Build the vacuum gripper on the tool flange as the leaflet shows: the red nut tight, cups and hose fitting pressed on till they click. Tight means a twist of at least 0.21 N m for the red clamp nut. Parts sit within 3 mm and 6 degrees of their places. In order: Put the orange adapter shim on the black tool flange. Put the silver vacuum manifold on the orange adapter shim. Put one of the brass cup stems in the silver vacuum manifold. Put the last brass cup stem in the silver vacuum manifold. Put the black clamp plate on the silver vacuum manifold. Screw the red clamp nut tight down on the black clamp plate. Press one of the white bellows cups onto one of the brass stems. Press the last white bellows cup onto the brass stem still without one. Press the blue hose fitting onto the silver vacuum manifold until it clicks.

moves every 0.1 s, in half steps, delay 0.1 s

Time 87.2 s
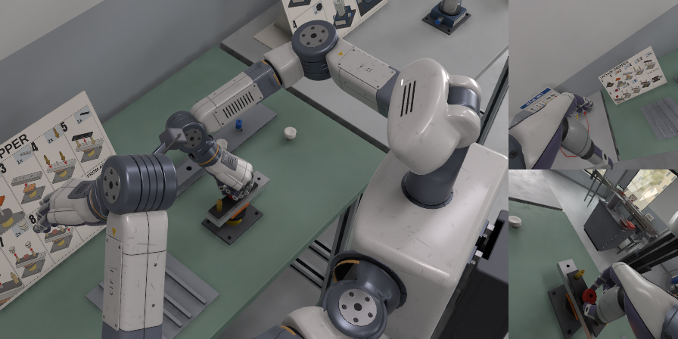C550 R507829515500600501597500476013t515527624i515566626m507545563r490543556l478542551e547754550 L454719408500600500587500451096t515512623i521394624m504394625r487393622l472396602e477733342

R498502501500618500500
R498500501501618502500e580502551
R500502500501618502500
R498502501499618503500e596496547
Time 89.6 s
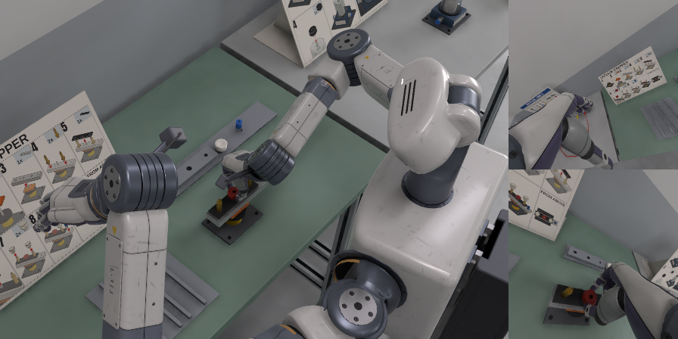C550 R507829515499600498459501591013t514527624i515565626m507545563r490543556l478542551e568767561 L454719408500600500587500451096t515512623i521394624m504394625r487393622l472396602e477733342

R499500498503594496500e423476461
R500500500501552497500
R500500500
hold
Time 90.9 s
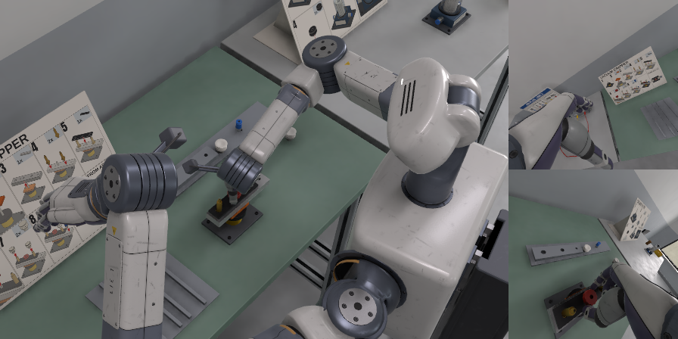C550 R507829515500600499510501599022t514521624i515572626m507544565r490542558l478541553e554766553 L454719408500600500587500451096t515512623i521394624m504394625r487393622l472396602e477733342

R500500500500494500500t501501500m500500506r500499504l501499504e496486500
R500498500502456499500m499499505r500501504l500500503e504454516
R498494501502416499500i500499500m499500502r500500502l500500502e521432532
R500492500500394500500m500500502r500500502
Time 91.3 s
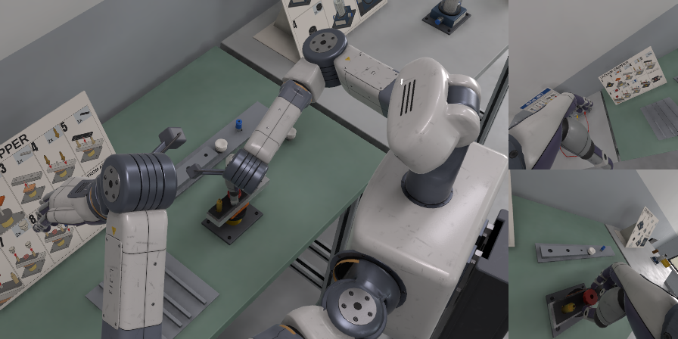C550 R507829515500600500490500600021t515522624i515573626m506543573r490542563l478540557e554762554 L454719408500600500587500451096t515512623i521394624m504394625r487393622l472396602e477733342

R502492499499388498500m500500501
R503494501500388500500r500499501l501500501
R501496502498388501500r500499501
R500498500498388501500e597460540
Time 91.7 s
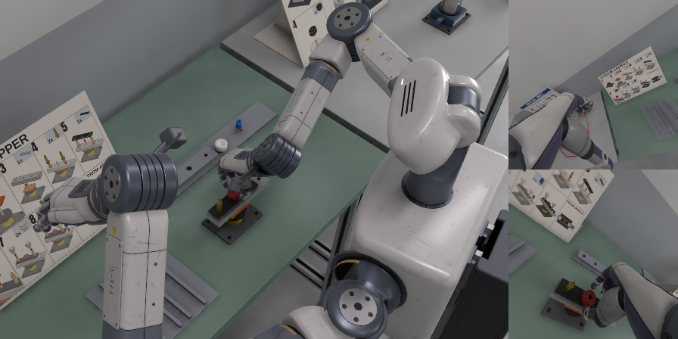C550 R507828515501600501430500571021t515522624i515572626m506543574r490541565l478539559e566752563 L454719408500600500587500451096t515512623i521394624m504394625r487393622l472396602e477733342

R500498500498390501500r500500501
R500500500498388501500e560444516
R500500500497394499500
R496498502496424502500
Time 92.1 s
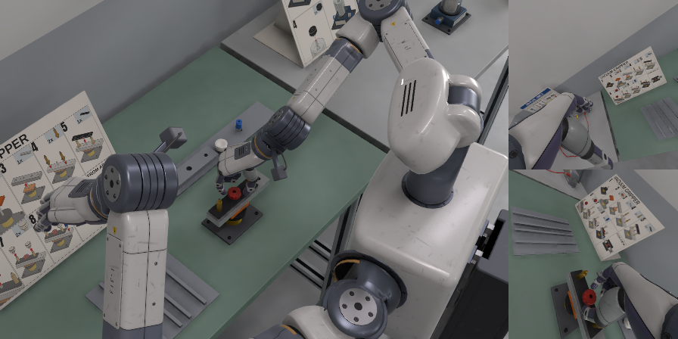C550 R507828515501600501400501490021t515522624i515572626m506543574r490540566l479539559e582743569 L454719408500600500587500451096t515512623i521394624m504394625r487393622l472396602e477733342

R495496503496456502500
R498498501498472501500
R500500500500476500500
R501502502500478500500
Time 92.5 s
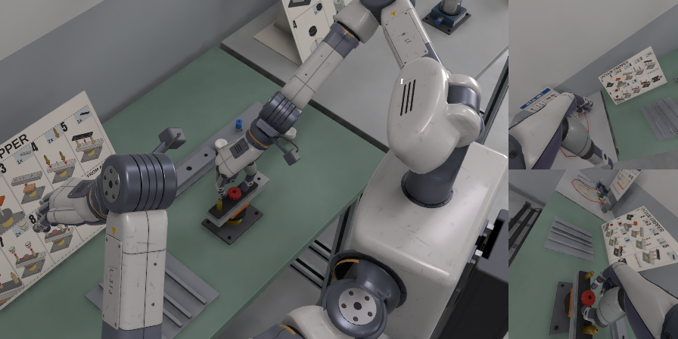C550 R507827515500600500408500460021t515522624i515572626m506543574r490540566l479539559e581731568 L454719408500600500587500451096t515512623i521394624m504394625r487393622l472396602e477733341

R499500503499478498500e464452478
R500500500499478498500e473464482
R498500501500478500500e486484491
R500500500500476500500e497502499
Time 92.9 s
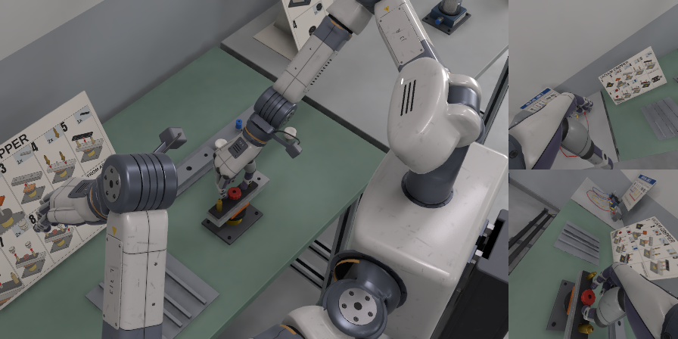C550 R507828515501600500417501445021t515522624i515572626m506543574r490540566l479539559e575723564 L454719408500600500587500451096t515512623i521394624m504394625r487393622l472396602e477733342

R498500501500470500500e520540517
R501500497500458500500
R503500501498450501500
R501500502498446501500
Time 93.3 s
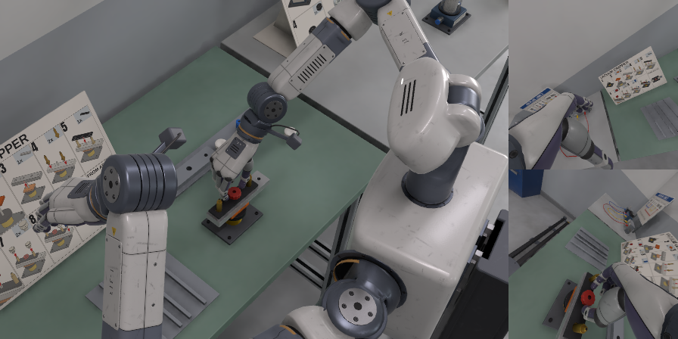C550 R507828515501600501429501430021t515522624i515572626m506543574r490540566l479539559e578731567 L454719408500600500587500451096t515512623i521394624m504394625r487393622l472396602e477733341

R500500500500436500500e488552499
R499500498500416500500 Le500500500
R497500499500398500500
R497502499498390501500
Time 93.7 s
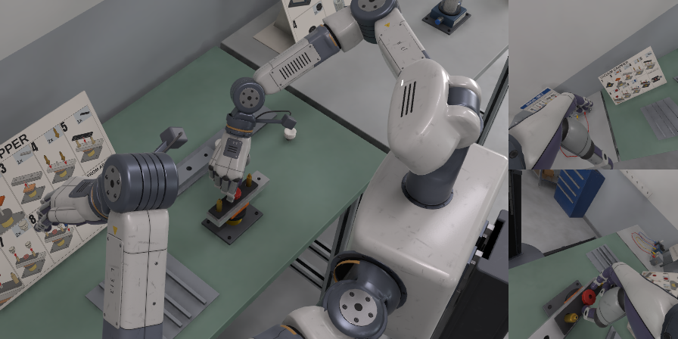C550 R507827515500600500477500403021t515522624i515572626m506543574r490540566l479539559e578743568 L454719408500600500587500451096t515512623i521394624m504394625r487393622l472396602e477733342

R500506500499388498500e413522462
R500506500500388500500
R498504501500388500500e411502449
R500506500502386499500
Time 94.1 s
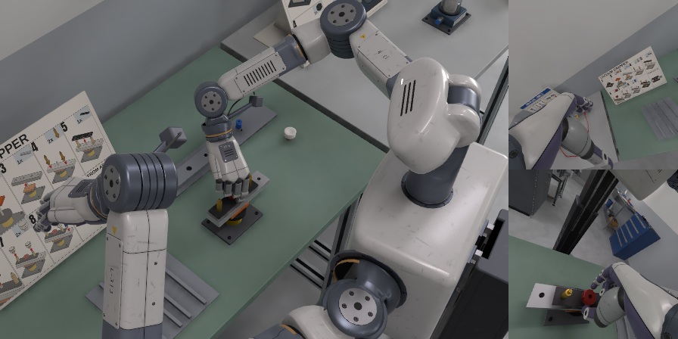C550 R507828515500600499552499415021t515522624i515572626m506543574r490540566l479539559e562748561 L454719408500600500587500451096t515512623i521394624m504394625r487393622l472396602e477733342

R498506501502404499500e430494451
R500504500502444499500
hold
hold
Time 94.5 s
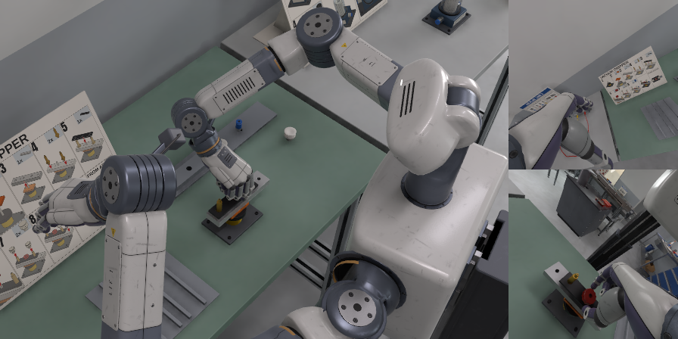C550 R507829515501600499589499454021t515522624i515572626m506543574r490540566l479539559e549748553 L454719408500600500587500451096t515512623i521394624m504394625r487393622l472396602e477733342

hold
Rt500503500i500495500
Rt500505500i500494500
Ri500494500
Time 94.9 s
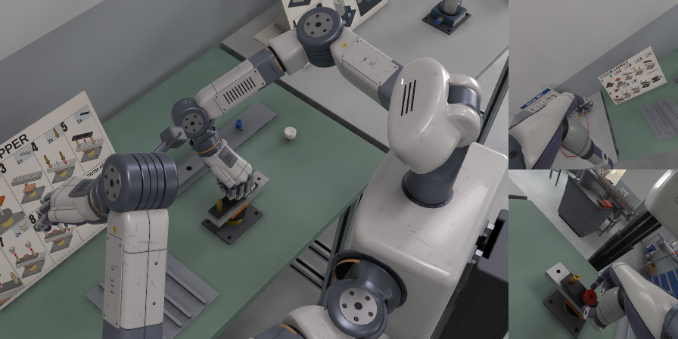C550 R507829515501600499589499454020t515522624i515571626m506543574r490540566l479539559e549747553 L454719408500600500587500451096t515512623i521394624m504394625r487393622l472396602e477733342

Rt500504500i500493499
R498500501500502500500t500501500i500496499
R498502501501534502500t500507498i501490497m500500499r500500499l500500499
R498502501503578501500t501513497i502485496m500500497r500500497l500500497e547504534
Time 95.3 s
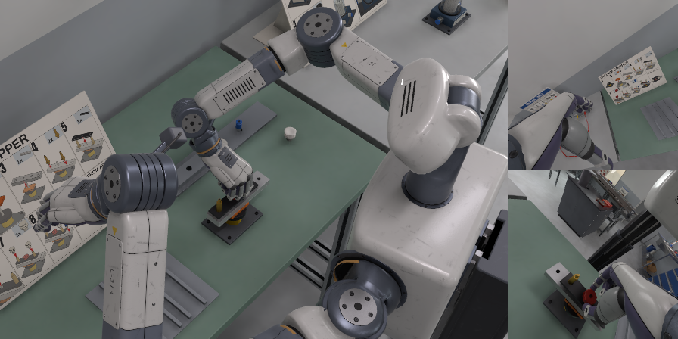C550 R507829515501600500589499454015t515526624i515567626m506543574r490540566l479539559e549747553 L454719408500600500587500451096t515512623i521394624m504394625r487393622l472396602e477733342

R501502502500606500500t502516495i503481494
R499502503500614500500m500500497r500500497e579498549
R499502503500614500500t502516496m500500497r500500497l501501498
R499500503501612502500m500500497l501501498e590486544
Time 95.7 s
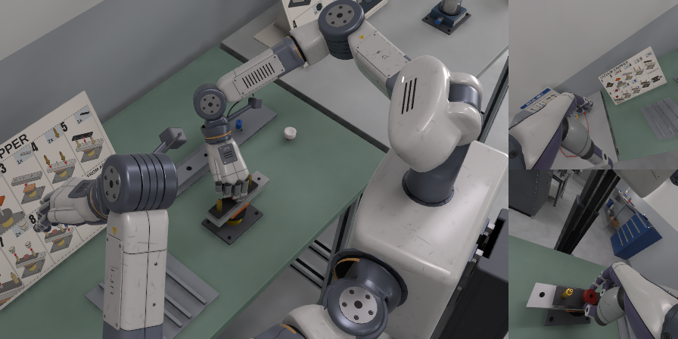C550 R507829515501600501535500406012t514527624i516566625m506543571r490540563l479539556e561748561 L454719408500600500587500451096t515512623i521394624m504394625r487393622l472396602e477733341

R501500502501612502500m500500497r500500497l501501498
R501502502501612502500t503516496m500500497r500501497l500500498e575466527 Le497504504
R499502503498596501500
R501500502499572503500m500500497r500501497l500500498
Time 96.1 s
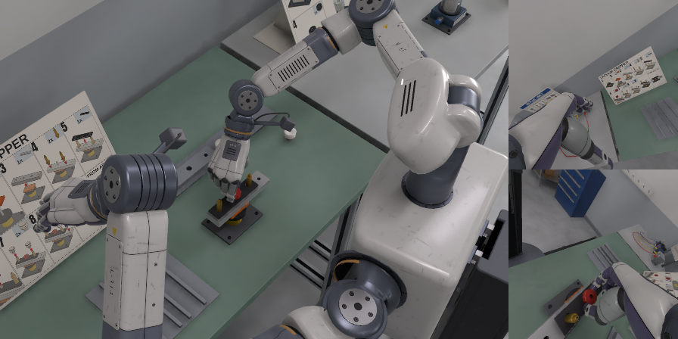C550 R507829515501600501469501405012t514527624i516566625m506544567r490541560l479540554e577744568 L454719408500600500587500451096t515512623i521394624m504394625r487393622l472396602e477733342

R501502502501554502500e506450499
R500502500500550500500e477428485
R499502503500548500500m500501498r500501499l500501499e457414473
R501502502500538500500e462432475
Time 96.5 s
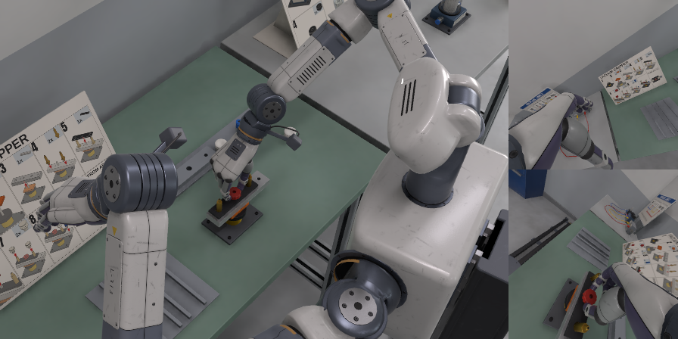C550 R507829515501600500427501431012t515527624i516565625m506544564r490541557l479540552e579733568 L454719408500600500587500451096t515512623i521394624m504394625r487393622l472396602e477733342

R502502499500526500500
R502502499499524498500e523526513
R501502502500524500500
R501502502500526500500
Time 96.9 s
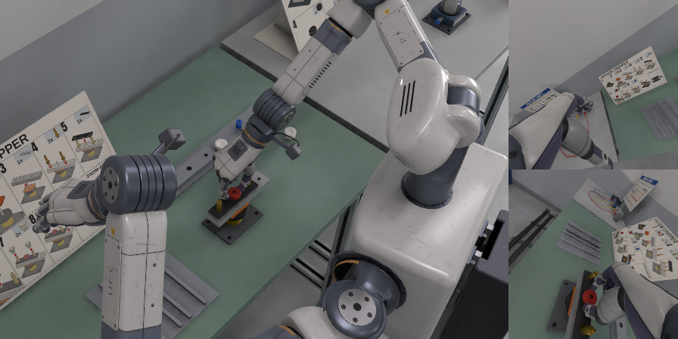C550 R507829515501600500415501447013t513527624i516565625m506545563r490542557l478541551e576727566 L454719408500600500587500451096t515512623i521394624m504394625r487393622l472396602e477733342

R501500502500526500500t505517495i502484495m500501500r500501499
R500502500500526500500
R501502502500526500500
R501502502500532500500
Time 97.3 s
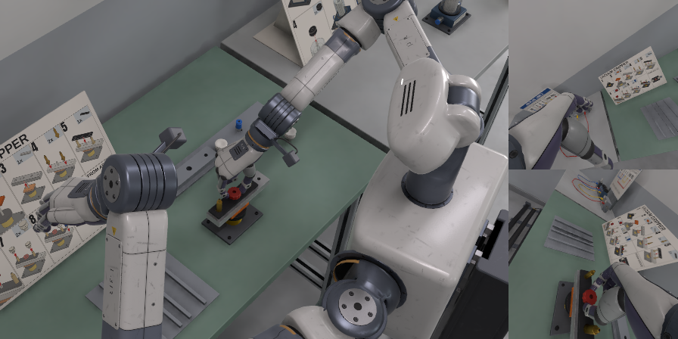C550 R507829515501600500408500460013t515527624i515565625m506545563r490543556l478541551e584738569 L454719408500600500587500451096t515512623i521394624m504394625r487393622l472396602e477733342

R500502500502558499500
R500502500502586499500e495564498
R500502500501604502500
R500502500501610502500e437554478
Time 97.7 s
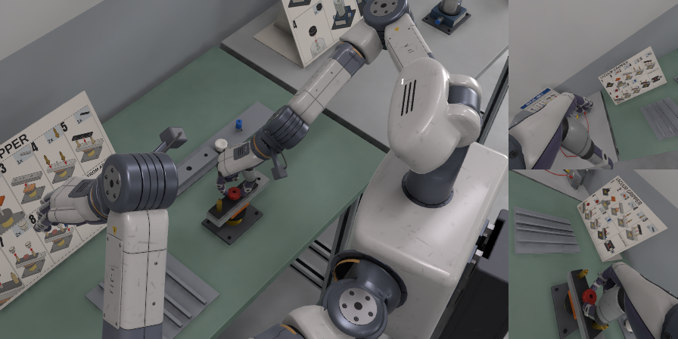C550 R507829515501600500400501506013t516527624i515565625m506545563r490543556l478541551e586748570 L454719408500600500587500451096t515512623i521394624m504394625r487393622l472396602e477733342

R500500500502614499500
R497502499502614499500e402546458
R497502499502612499500e401536452
R497500499502612499500
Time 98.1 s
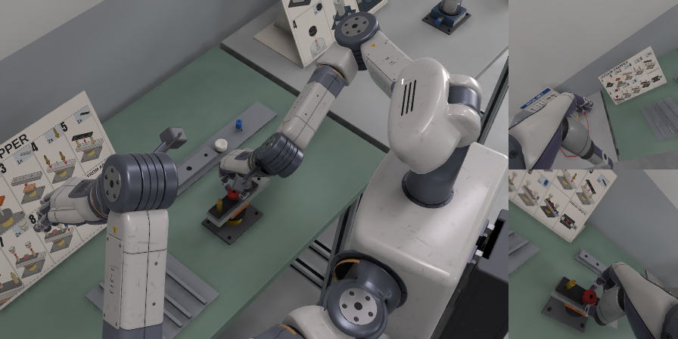C550 R507829515500600499427501569014t515527624i515565625m506545563r490543556l478541551e572759564 L454719408500600500587500451096t515512623i521394624m504394625r487393622l472396602e477733342

R499502498501614497500e415526445
R499502498501608497500e420494449
R497500499503574496500e442478467
R497500499503532496500
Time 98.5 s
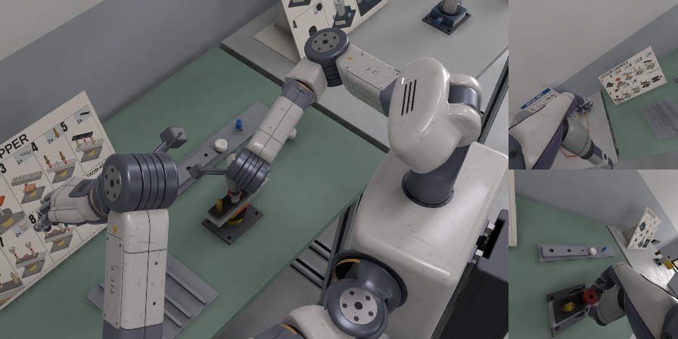C550 R507829515499600499496501600013t514527624i515565625m506545563r490543556l478541551e555762555 L454719408500600500587500451096t515512623i521394624m504394625r487393622l472396602e477733342

hold
R500500500
hold
Rt502510498i501491498
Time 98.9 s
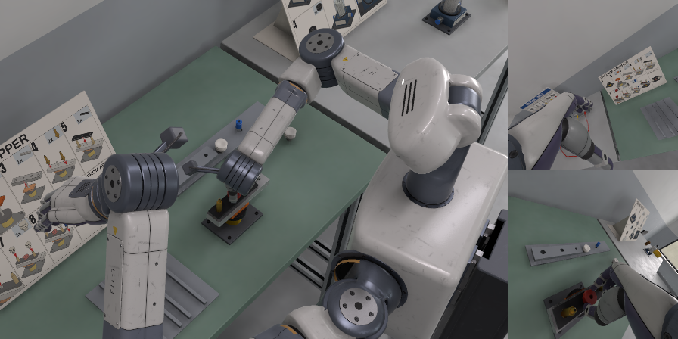C550 R507829515500600501510499599013t515527624i515565625m506545563r490543556l478541551e552761553 L454719408500600500587500451096t515512623i521394624m504394625r487393622l472396602e477733342

Rt500501500i500499500
Rt499498500i500502500
Rt500496500i500504500
Rt500496500
hold
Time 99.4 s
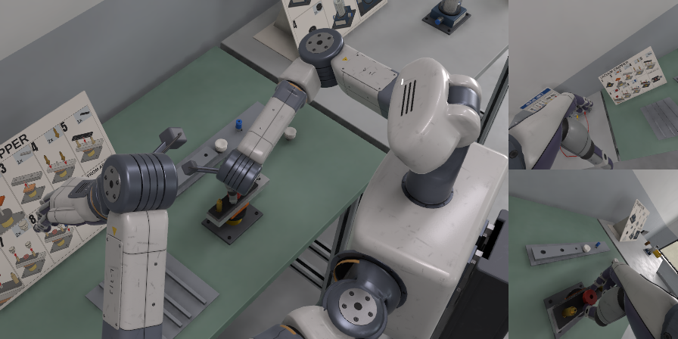C550 R507829515500600500510500599017t514524624i515568625m506545563r490543556l478541551e552761553 L454719408500600500587500451096t515512623i521394624m504394625r487393622l472396602e477733342

Ri500502500m500499504r500499502l500499503
Rt501500500m500499506r500498506
R500500500498480501500t501500500r500499504l501497504
R500498500498440501500i500501500m500500506r500499503l501499504e520466521
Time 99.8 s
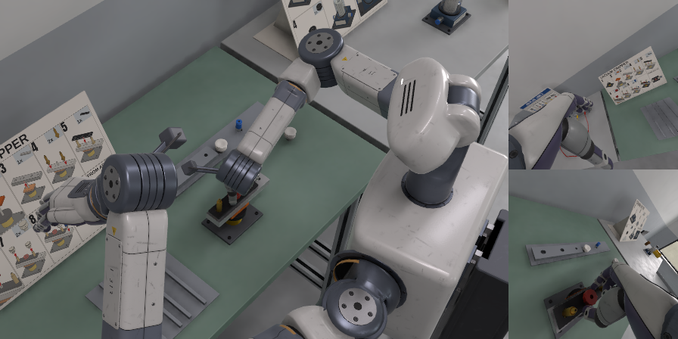C550 R507829515501600500510500599021t514522624i515571625m506544566r490542558l478541553e552761553 L454719408500600500587500451096t515512623i521394624m504394625r487393622l472396602e477733342

R500496500500404500500m500500502r500498504l501499504
R501494502500388500500m500500502
R503494501500386500500m500500502e575450549
R503494501498386501500r500500502l500500502
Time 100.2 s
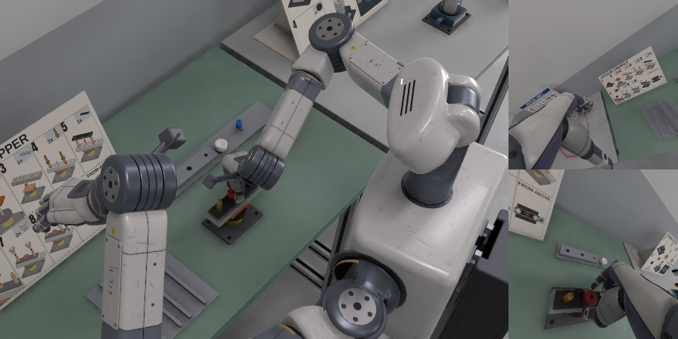C550 R507829515501600500456500590021t515522624i515572625m506544570r490540564l479539558e559754559 L454719408500600500587500451096t515512623i521394624m504394625r487393622l472396602e477733342

R500496500497386499500m500500502e592450543
R500498500498386501500m500500502l500500501
R500498500498386501500r500501501e572448521
R502500499498386501500
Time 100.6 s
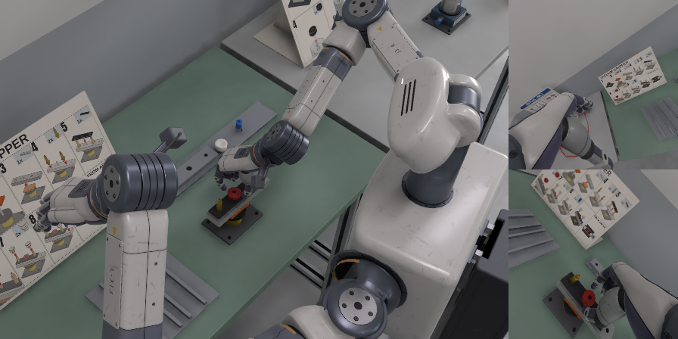C550 R507828515501600500408501540021t515522624i515572625m506544573r490539565l479539560e576744567 L454719408500600500587500451096t515512623i521394624m504394625r487393622l472396602e477733342

R498498501498404501500e504422494
R496498502496438502500
R496498502498466501500
R498500501497476499500
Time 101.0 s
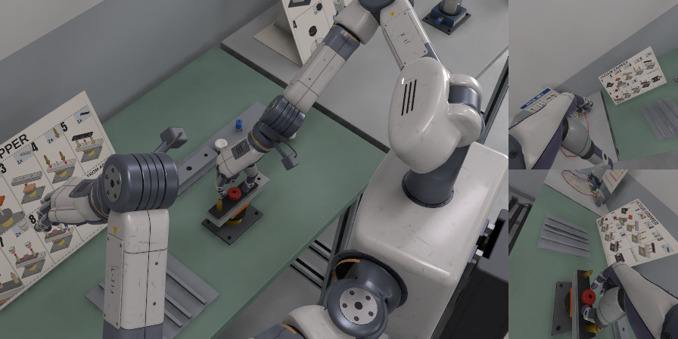C550 R507828515500600501405501469021t515522624i515572625m507544574r490540566l479539560e579730567 L454719408500600500587500451096t515512623i521394624m504394625r487393622l472396602e477733342

R500500500499478498500e474464484
R501500502500478500500e479474486
R500500500500480500500e490488494
R501500502500480500500e496496497
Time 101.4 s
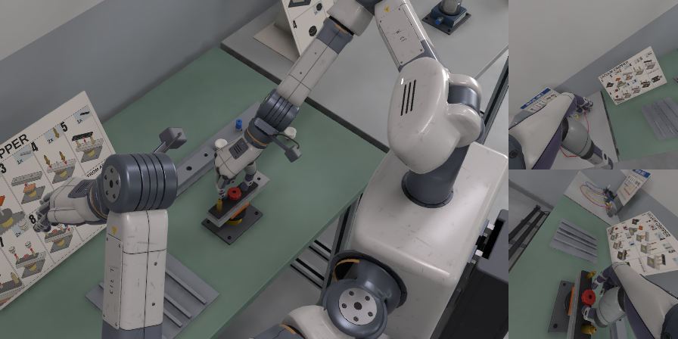C550 R507828515501600500413501451021t515522624i515572625m507544574r490540566l479539560e575724564 L454719408500600500587500451096t515512623i521394624m504394625r487393622l472396602e477733342

R500500500500478500500e497502499
R498502501500478500500
R497500499500472500500e523542518
R501500497500458500500
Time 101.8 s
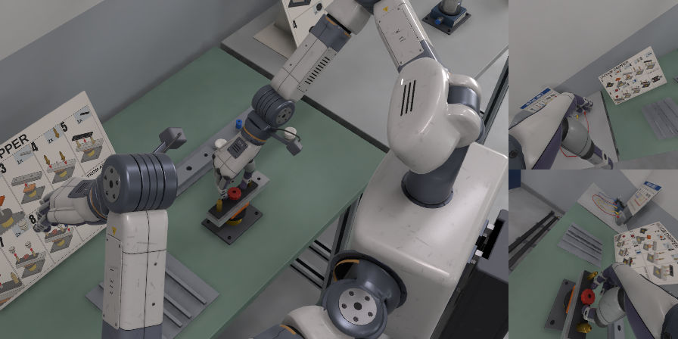C550 R507828515500600500421500439021t515522624i515572625m507544574r490540566l479539560e574724564 L454719408500600500587500451096t515512623i521394624m504394625r487393622l472396602e477733342

R503500501500446500500
R502500504498440501500
R500500500498428501500
R499500498500408500500e458544488
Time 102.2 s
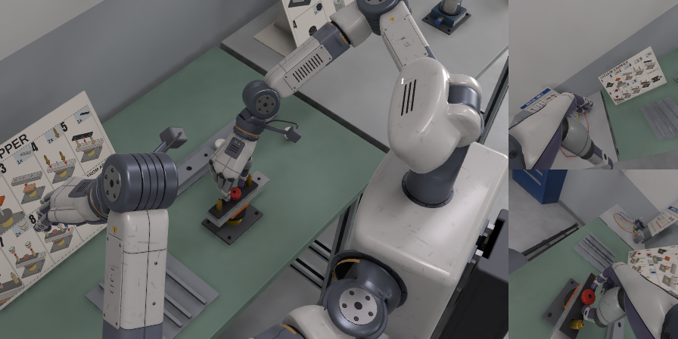C550 R507828515500600500446501416021t515522624i515572625m507544574r490540566l479539560e581739569 L454719408500600500587500451096t515512623i521394624m504394625r487393622l472396602e477733342

R498500496500392500500
R497502499499388498500e416520467
R500504500499386498500 Le503498496
R498506501500386500500
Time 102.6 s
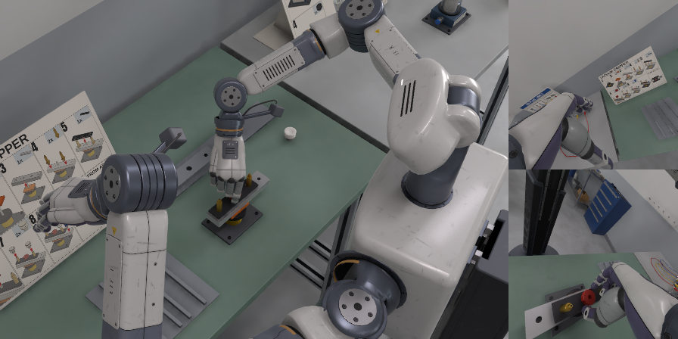C550 R507828515500600500512500401021t515522624i515572625m507544574r490540566l479539560e569747565 L454719408500600500587500451096t515512623i521394624m504394625r487393622l472396602e477733342

R500506500500386500500e412504447
R500508500502388499500
R499504503503410501500
R499504503504452500500
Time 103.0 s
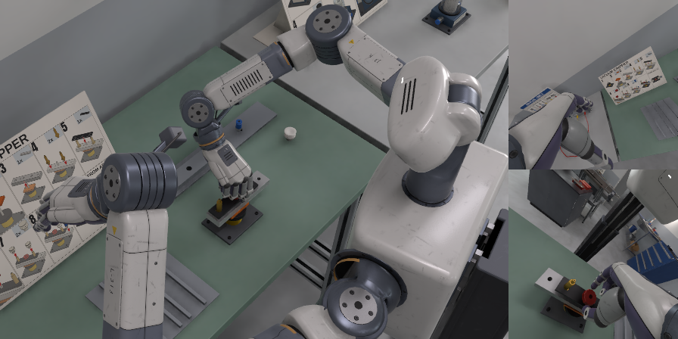C550 R507829515500600498580499439021t515522624i515572625m507544574r490540566l479539560e552749555 L454719408500600500587500451096t515512623i521394624m504394625r487393622l472396602e477732341

hold
hold
hold
R500500500500500500500t500504500i500495500
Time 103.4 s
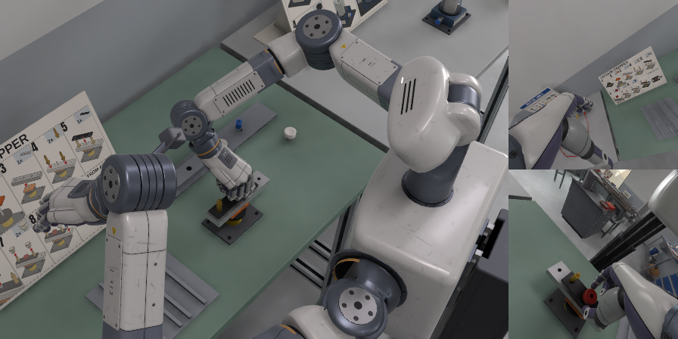C550 R507829515501600500590500457021t515522624i515572625m507544574r490540566l479539560e549749552 L454719408500600500587500451096t515512623i521394624m504394625r487393622l472396602e477733341

hold
Rt500504500i500495500
Rt500504500i500497500
Ri500499500
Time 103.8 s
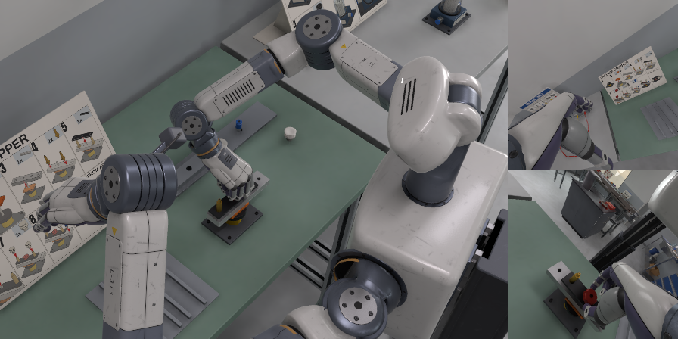C550 R507829515501600500590499457016t515526624i515568626m507544574r490540566l479539560e549749552 L454719408500600500587500451096t515512623i521394624m504394625r487393622l472396602e477732341

Ri501495499
Rt501509498i501488497m500500498r500500498l500501498
Rt502515496i503482495m500500497r500500497l501500497
R500500500500508500500t502516495m500500497
R500500500500544500500t502517495i503481494m500500497r500500497l501500497e520498517
R500500500500584500500m500500497r500500497
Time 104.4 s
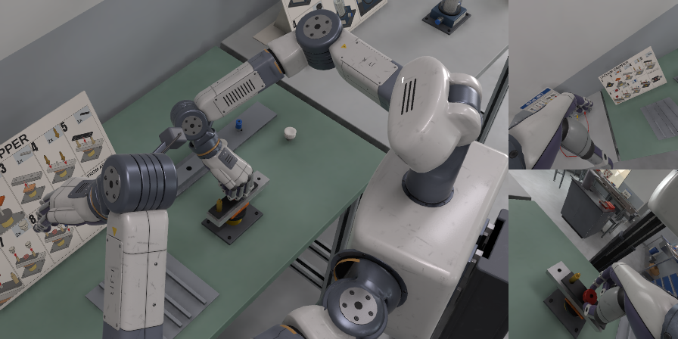C550 R507829515501600500590499456013t515527624i516567626m507544571r491540564l479539557e549749553 L454719408500600500587500451096t515512623i521394624m504394625r487393622l472396602e477732341

R501500502501606502500m500500497l500500498e573500550
R501500502501612502500i502482495m500500497r499500497l500500498
R499500503500614500500e587492547
R498500501500614500500m500500497r500500497l500501498
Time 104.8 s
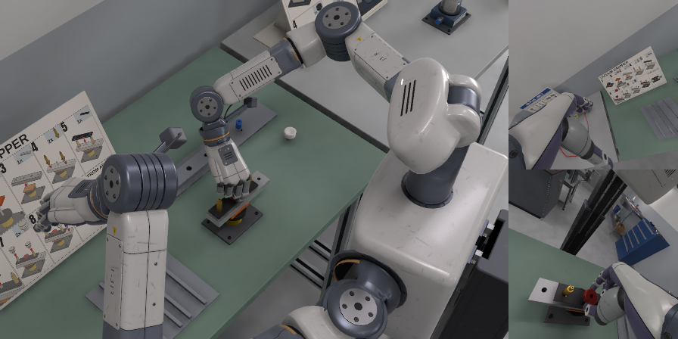C550 R507830515500600501543501410013t514527624i515566625m507544568r491540561l479539555e561749561 L454719408500600500587500451096t515512623i521394624m504394625r487393622l472396602e477733341

R498500501501614502500e585476535 Le503498496
R500500500501610502500m500500497r500501498l500501498
R500500500499588503500e548462516 Le500500500
R500500500499568503500
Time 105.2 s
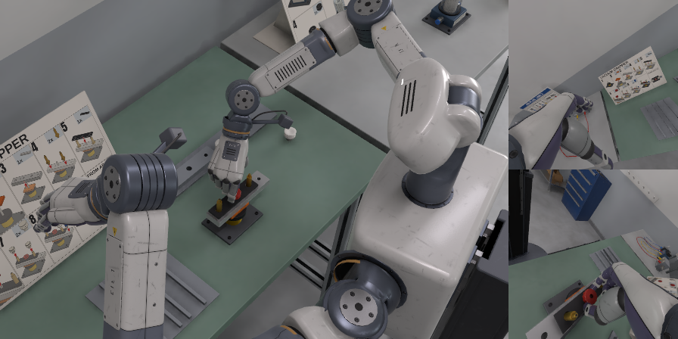C550 R507829515501600501467501406013t515527624i515566626m507544565r490540558l479540552e578745568 L454719408500600500587500451096t515512623i521394624m504394625r487393622l472396602e477733341

R498500501501556502500m500501499r500501499l500501499
R498502501502552499500e480428488
R499502503500546500500e461420477
R501500502500536500500r499502499e469436480
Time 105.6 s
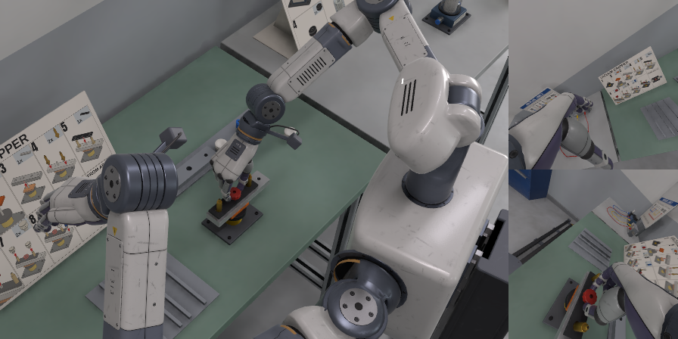C550 R507830515500600500430501429013t515527624i515566626m507545563r490541557l478541551e579734568 L454719408500600500587500451096t515512623i521394624m504394625r487393622l472396602e477733341

R500500500499528498500e489478492
R502502499499526498500e522528511
R500500500500528500500
R501500502501528502500
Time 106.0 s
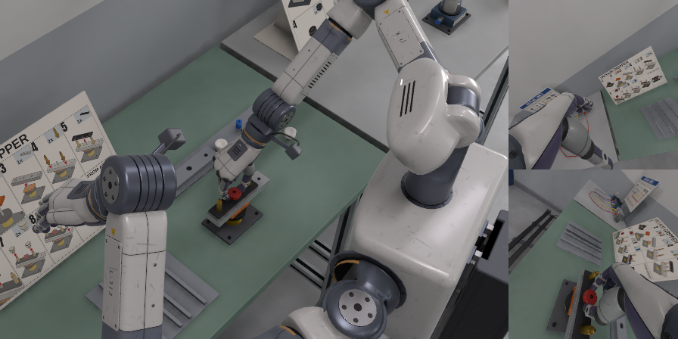C550 R507829515501600500417501444013t514527624i515565626m507545563r490543556l478542551e577729566 L454719408500600500587500451096t515512623i521394624m504394625r487393622l472396602e477733341

R501500502500528500500
R499500503502528499500
R500502500502536499500
R500502500502562499500
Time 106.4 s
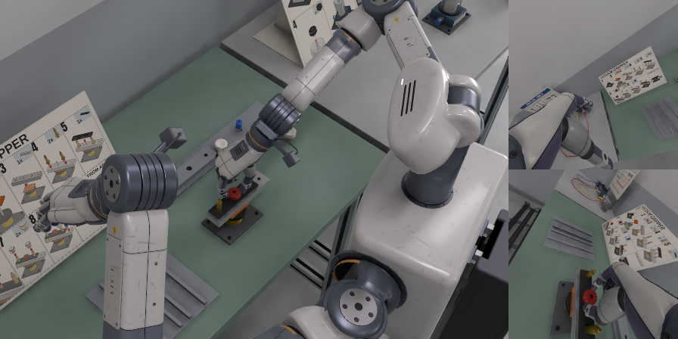C550 R507829515501600500407501463013t514527624i515565626m507545563r490543556l478542551e584739570 L454719408500600500587500451096t515512623i521394624m504394625r487393622l472396602e477733341

R501500502500588500500t504518495i502484495e497562499
R501500502501604502500
R500502500501612502500e434554478
R499500498502614499500
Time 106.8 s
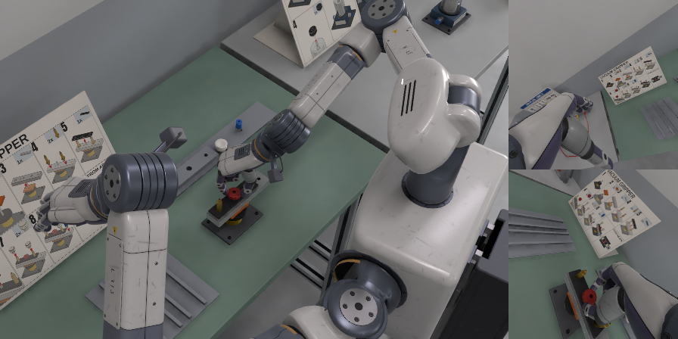C550 R507829515501600500401501517013t516527624i515566626m507545563r490543556l478542551e584752569 L454719408500600500587500451096t515512623i521394624m504394625r487393622l472396602e477733341

R499502498502614499500e402544458
R498502501502612499500e403538451
R498500501502612499500
R499502498501612497500e416520446
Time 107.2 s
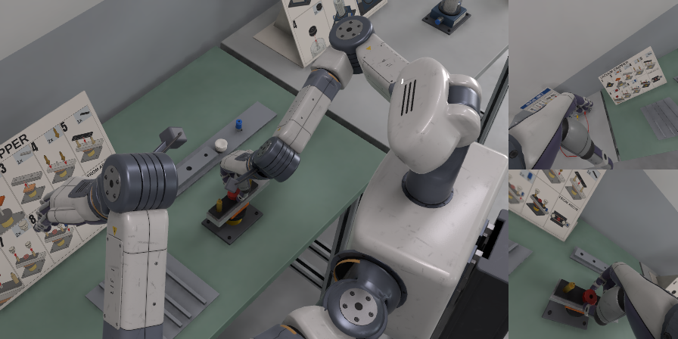C550 R507829515500600499436500577013t515527624i515565625m507545563r490543556l478542551e567761562 L454719408500600500587500451096t515512623i521394624m504394625r487393622l472396602e477733341

R499502498501606497500e419484452
R497500499501570497500
R499500498501528497500
R500500500
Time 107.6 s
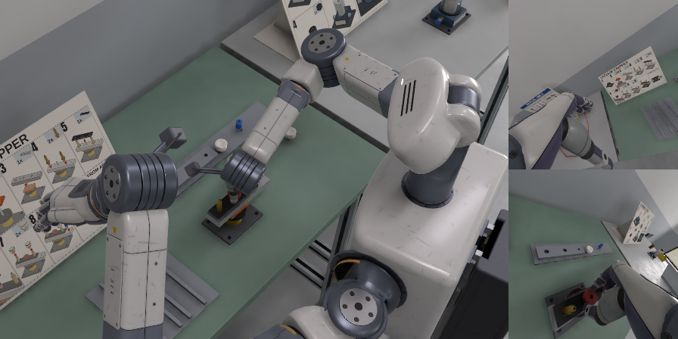C550 R507830515499600500508500600013t514527624i515565625m507545563r490543556l478542551e553762553 L454719408500600500587500451096t515512623i521394624m504394625r487393622l472396602e477733341

Re495490498
hold
hold
hold
